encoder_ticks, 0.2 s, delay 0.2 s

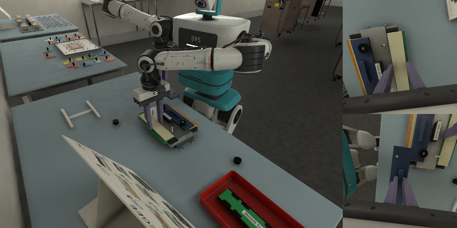R joints 118 27 -100 126 -68 79 17, 301 -71 958, 0 0 -100, 98 -22 0, 13. L joints 103 17 -103 84 105 -84 -38, 481 52 907, -3 1 -100, 97 -22 -3, 39. Torso joints 315. Base. Camera 915 506 1404, -62 -52 -59, -65 76 0
3390,2358,907,3480,1277,2944,2238,13,3215,2239,879,3005,3237,1096,1615,39,315,0,0,2048

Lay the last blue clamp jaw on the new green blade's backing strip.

3390,2358,908,3479,1278,2945,2237,0,3211,2240,878,3007,3234,1100,1615,54,315,0,0,2048
